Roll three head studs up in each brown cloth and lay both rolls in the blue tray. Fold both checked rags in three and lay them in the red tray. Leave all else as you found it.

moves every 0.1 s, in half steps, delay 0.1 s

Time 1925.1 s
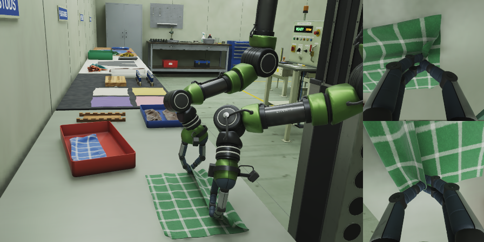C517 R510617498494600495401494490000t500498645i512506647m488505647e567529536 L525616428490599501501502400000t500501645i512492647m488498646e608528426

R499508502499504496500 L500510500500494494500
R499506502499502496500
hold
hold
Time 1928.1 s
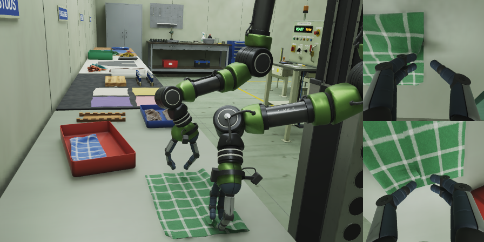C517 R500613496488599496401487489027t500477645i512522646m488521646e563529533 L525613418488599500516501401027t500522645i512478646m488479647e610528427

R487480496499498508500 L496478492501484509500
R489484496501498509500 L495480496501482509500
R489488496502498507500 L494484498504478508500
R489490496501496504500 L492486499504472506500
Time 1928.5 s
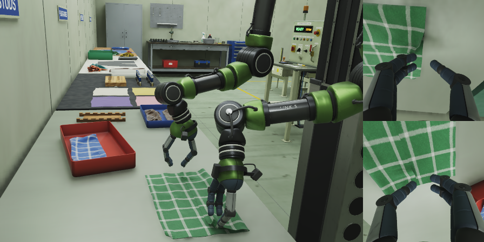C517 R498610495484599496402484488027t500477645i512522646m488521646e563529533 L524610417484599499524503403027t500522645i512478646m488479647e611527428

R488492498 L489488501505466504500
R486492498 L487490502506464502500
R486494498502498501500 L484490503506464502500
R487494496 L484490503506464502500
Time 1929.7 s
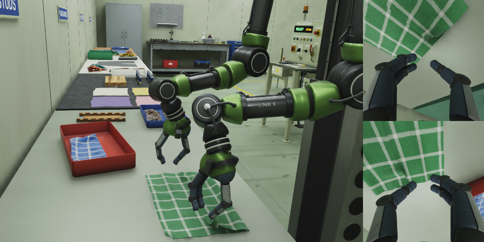C517 R491608494482598497403481484027t500477645i512522646m488521646e559528531 L517606418481598498572512431027t500522645i512478646m488479647e599529429

R492498497500496500500 L484498505506464500500
R492498497 L486498504506462500500
R492498497 L486498504506462500500
R492498497500498500500 L484500505506460500500
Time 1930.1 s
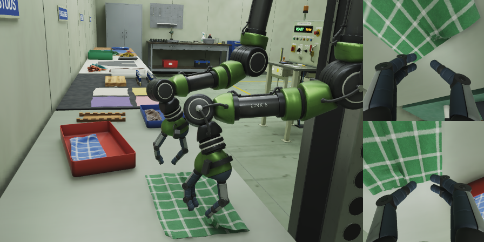C517 R490608493482598497403482482027t500477645i512522646m488521646e558528530 L514606419481598497584515447027t500522645i512478646m488479647e594529429

R492498499500496500500 L485502506506460500500
R492500499 L484502505508460501500
R492500499500496500500 L485502506508462501500
R494500498 L485502506508462501500
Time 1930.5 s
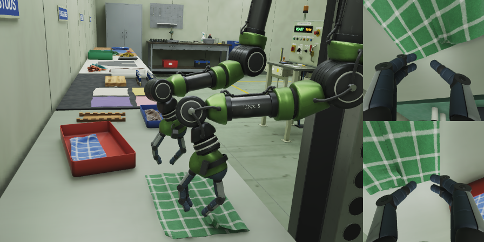C517 R488608493482598496404482480027t500477645i512522646m488521646e556528530 L511607420482598497594517469027t500522645i512478646m488479647e589529429

R494500498500496500500 L485502506506462500500
R494500498 L487502506506460500500
R494500498500496500500 L485502506506460500500
R494500498 L485504506508462501500
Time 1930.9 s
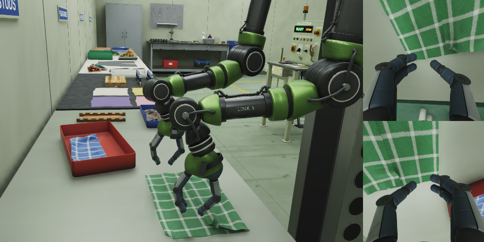C517 R487608493482598496404482478027t500477645i512522646m488521646e555527529 L509607421482598496598517487027t500522645i512478646m488479647e586528429

R494500498501496498500 L487506506508462501500
R494502498 L487506506508462501500
L488506504506466500500
R498502499500498500500 L491504503504474499500
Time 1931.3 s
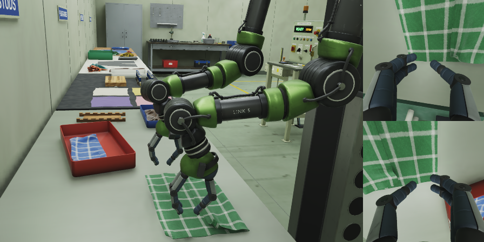C517 R486608492483598496404483477027t500477645i512522646m488521646e553527528 L506608422483598497598517511027t500522645i512478646m488479647e582528428

L495502503503484499500
L499500502502492501500
hold
hold
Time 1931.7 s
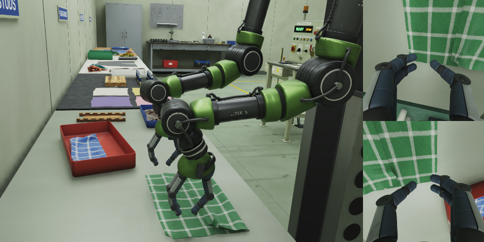C517 R486609492483598496404483476027t500477645i512522646m488521646e553527528 L505609422483599497597517518027t500522645i512478646m488479647e581528428

hold
hold
hold
R504498501
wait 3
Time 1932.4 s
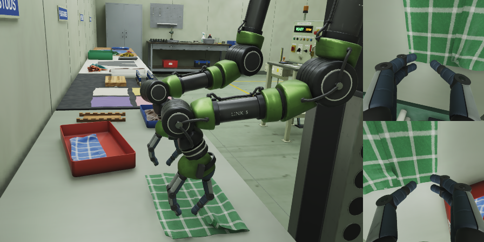C517 R486608492483598496405483476027t500477645i512522646m488521646e553527528 L505609422483599497597517518027t500522645i512478646m488479647e581528428

hold
R498502499501500498500 L497502501501498498500
R492506499 L491504501501496498500
R484510497501498496500 L482510503499494496500
R478514495502498494500 L475516504499492496500
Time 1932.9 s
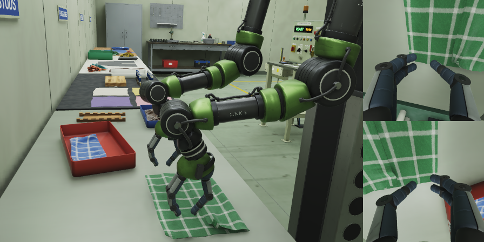C517 R485609492484599496404483476027t500477645i512522646m488521646e552527528 L504609422484599497597517519027t500522645i512478646m488479647e580528428

R479518493502498494500 L475520504500490494500
R481522494503498492500 L478520503502490494500
R486524498503500492500 L484522503503492492500
R488524498503500491500 L489522501503496491500
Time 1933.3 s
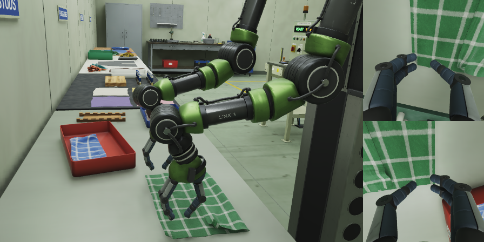C517 R482612491487599497404487475027t500477645i512522646m488521646e546525525 L500612422487599497596513524027t500522645i512478646m488479647e573526427

R492524499502500488500 L492524499504498489500
R494524498502500486500 L494524498502498486500
R496522499502500486500 L496524499502500486500
R498520499504500489500 L496520499502500486500
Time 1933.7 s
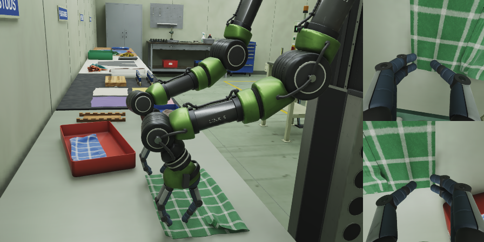C517 R480617491495600499403495475027t500477645i512522646m488521646e536521521 L499617422495600498596506526027t500522645i512478646m488479647e563523426

R500516500503500491500 L500516500503500491500
R502512501503500492500 L502512501503500492500
R502510501502500494500 L504510501502500494500
R502508501501500496500 L502508501
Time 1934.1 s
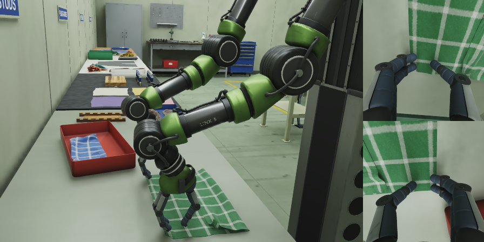C517 R480619491499600500403499474027t500477645i512522646m488521646e531519518 L499619422499600499597501526027t500522645i512478646m488479647e558522426

R504506501501500496500 L502506501501500496500
hold
R502500501
hold
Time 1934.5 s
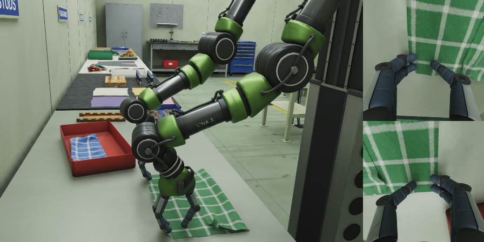C517 R480620491501600501403501474027t500477645i512522646m488521646e528517517 L499620422501600500597499526027t500522645i512478646m488479647e555520425

L502498501
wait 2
R502500501 L502500501
R502502501
R502504501 L502502501
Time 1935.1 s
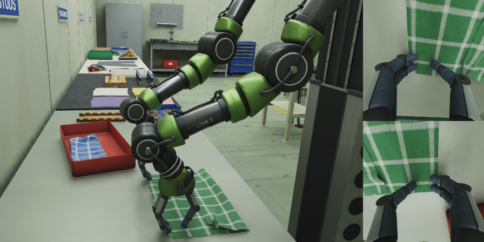C517 R480620491501600501403501474027t500477645i512522646m488521646e528517517 L499620422502600500597499526027t500522645i512478646m488479647e555520425

R502504501
R502506501 L502502501
hold
R504504501m500501501 L502502501m500499500
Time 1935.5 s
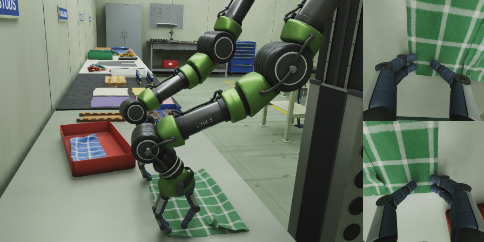C517 R480621491501600501403501475026t500477645i512521646m488521646e527516516 L499621422501600500597499526027t500522645i512478646m488479647e554520425

hold
Ri500502501 L502502501
Li500500501
L502502501
Ri500502502 Li500500501m500498501
Ri500503502m500502502
Rt500500501
Rm500503502
R504504501t500505500i500496500m500495500 L502502501t500495500i500505500m500504500
R500502500t500506500 L500502500
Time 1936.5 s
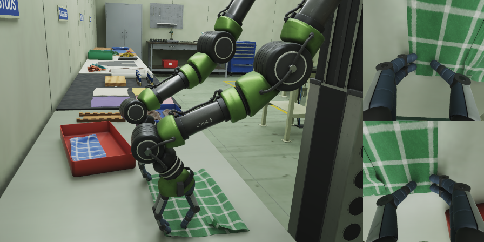C517 R480621491501600501403501475025t500478646i512520646m488520647e527516516 L499621422501600500597499526026t500522645i512479646m488479646e554519425

R498502499t500506500i500495500m500494500 L498502499t500495500m500505500
R496502501t500505500i500496500m500495500 L496502499t500495500i500504500m500504500
R496502501t500505500i500496500m500495500 L496502499t500495500i500504500m500504500
R496502501t500505500i500496500m500495500 L494502498t500495500m500504501
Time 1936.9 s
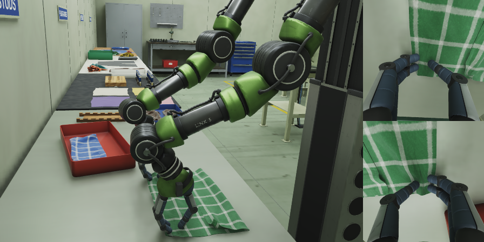C517 R479621490501600501403501474014t500484646i512515646m488514646e526516516 L498621422501600500597499526015t500517645i512485646m488484646e553519425

R496504501t500505500i500496500m500495500 L494502498t500495500i500503501m500503501
R496502499t500505500i500496500m500496500 L494502498t500495500i500503501m500504501
R496502499t500505500i500496500m500496500 L494502498t500495500i500503501m500504501
R496504499t500505500m500496500 L496504499t500495500i500504501m500504501
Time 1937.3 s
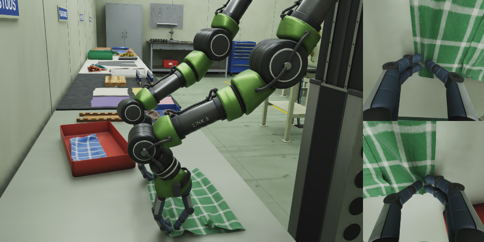C517 R478621490501600501403501475001t500491645i512510646m488508646e523514515 L497621422501600500597499526003t500510646i512490646m488490646e550518425

R496504501t500505500i500496500m500496500 L496504499t500494500i500504501m500504501
Rt500499500m500495500 L498504499t500494499i500505500m500505500
Rt500499500i500496500m500495500 L500504500t500498499i500506500m500506500
R501504503i500495500m500494500 L500502500i500507499m500507499
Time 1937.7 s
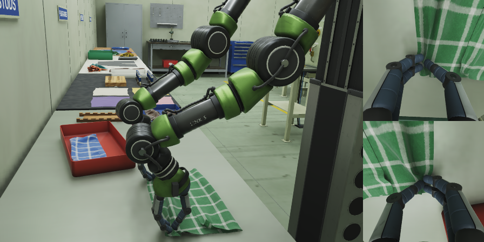C517 R477621490501600501403501474000t500493646i512508646m488506647e521512514 L496621421501600500597499526000t500509647i512492647m488493647e549517424

Rm500498500 Lt500488495i500507497m500507497
Ri500495500 Lt500478490i500512493m500512493
R506504502t500505498i500497499m500496498 Lt500472485i500517490m500517490
Rt500514494i500491496m500489495
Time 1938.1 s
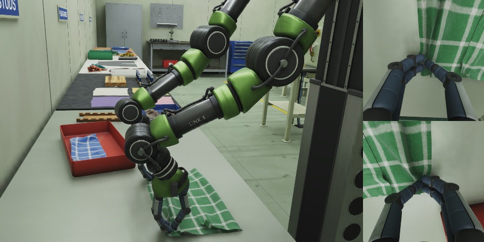C517 R477621490501600501403501474000t500490646i512504647m488503647e521512514 L495621421501600500597499526000t500509647i512493647m488495647e549517424

Rt500521489i500485492m500483492
Rt500523487i500483491m500481490
hold
hold
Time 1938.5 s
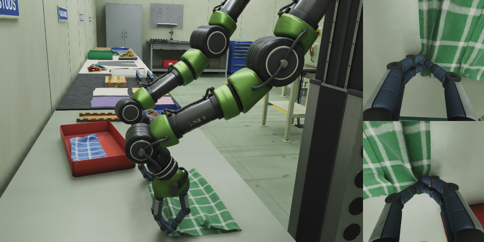C517 R477621490501600501403501475000t500493644i512503646m488501647e521512514 L495621421501600500597499526000t500508646i512493647m488495647e549517424

R505502504
hold
L504502499
hold
R505500504 L504500499
R505498504499500502500 L504498501499500502500
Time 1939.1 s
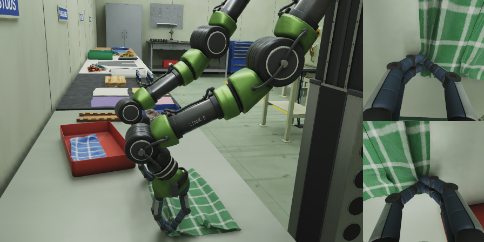C517 R477621490501600501403501474000t500494644i512502646m488501647e521512514 L495621421501600500597499526000t500508646i512493647m488495647e549517424

R505494504499500504500 L504494501499500504500
R507488504497500508500 L506488502497500508500
R509482503497500509500i500486492 L508484503497500509500
R511478504497500509500 L509480503497500509500
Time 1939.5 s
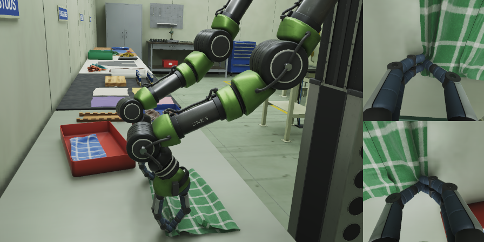C517 R477620490498600500403498475000t500495644i512500645m488501647e527517517 L496620422499600499597502526000t500507646i512495646m488495647e554520425

R511476504496500511500 L509476503496500511500
R513474504496498513500t500518490m500484491 L511474504496498511500
R517472506496498513500 L518472504498498514500
R520470509495498515500 L522470505497498516500
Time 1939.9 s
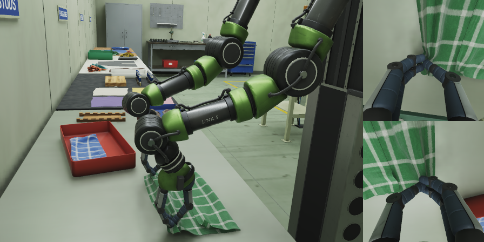C517 R478616490493600498404493474000t500496643i512500645m488499646e534520520 L497616422493600498596507526000t500507646i512495646m488495647e561522426

R520470509498500514500 L523472506498500514500
R518474508498500512500 L521474507496500511500
R513482504 L515482505
hold
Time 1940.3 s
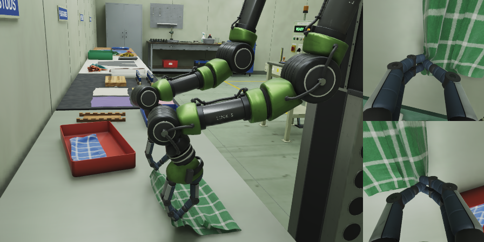C517 R481612491486599496405485474000t500497643i512500645m488499646e546525525 L500612423486599496595515526000t500507646i512495646m488495647e573526427

hold
hold
hold
Rt500516491i500488493m500488492
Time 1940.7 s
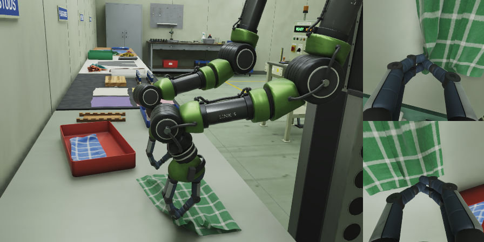C517 R481611491485599496405485474000t500497643i512500645m488499646e546525525 L500612423485599496595515526000t500507646i512495646m488495647e573526427

hold
Rt500511494i500493496m500493495
Rt500507496i500496497m500495497
R501500498500498500500t500499498i500503499m500503499
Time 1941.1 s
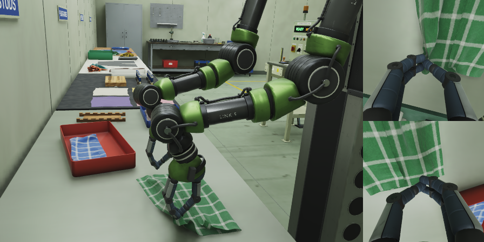C517 R482611491485599496405485474000t500497643i512501645m488501645e546525525 L500611423485599496595515526000t500507646i512495646m488495647e574526427

R497500495t500485501i500514501m500516501
R494500492501496498500t500476503i500519502m500523502
R493498489501494498500t500478503i500522502m500521502
R494498487501494498500i500516501m500515500
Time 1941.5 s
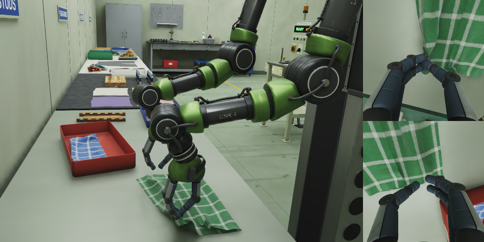C517 R481611490486599496405485472026t500476645i512519646m488521647e545525524 L500612423485599496595515526000t500507646i512495646m488495647e573526427

R494498487501494498500m500507500
R492498487501494498500
R490500486501494496500i500501500m500501500
R492500485501494496500t500501500
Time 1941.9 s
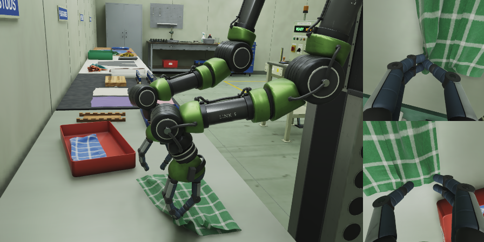C517 R479611489487599496406487469039t500471645i512528647m488527647e543524523 L500612423485599496595515526000t500507646i512495646m488495647e574526427

R490498484501492498500
R492498485501492498500
R492498487501494498500
R491498489501494498500
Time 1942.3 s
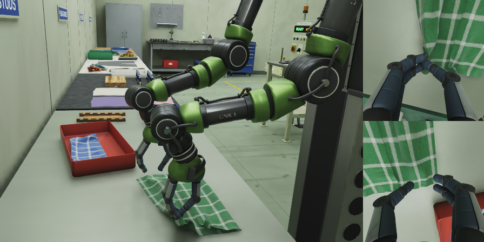C517 R478612486489599496407488466038t500472645i512528647m488527647e539522520 L500612423485599496595515526000t500507646i512495646m488495647e574526427

R494500492
hold
hold
hold
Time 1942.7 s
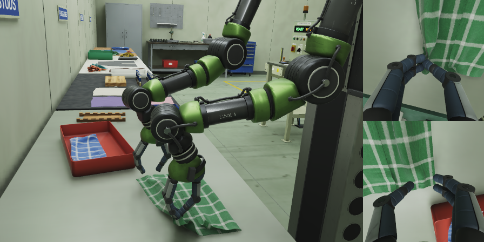C517 R477612485490599496407489464038t500472645i512528647m488527647e537521519 L500612423485599496595515526000t500507646i512495646m488495647e574526427

hold
R502502501 L502504501
R502514501e496514499 L502514501e496514499
R502526501e496526499 L502526501e496528499
R502532501e496534499 L502532501e498536499
R502524501e496526499 L502524501e498528499
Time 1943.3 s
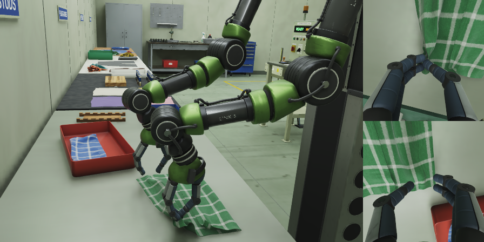C517 R477614485490599496407489464038t500472645i512528647m488527647e536524518 L500614423485599496595515526000t500507646i512495646m488495647e573529427

R502512501
hold
L502500501
hold
